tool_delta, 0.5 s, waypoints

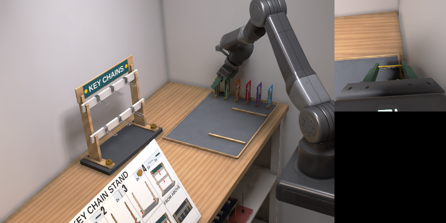R 143 1030 1967, -48 83 29, 51 0 86, 64. Base. Camera 1107, -4 51 86, 100 8 0

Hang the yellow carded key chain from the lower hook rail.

R500500501501499501477 B500500500
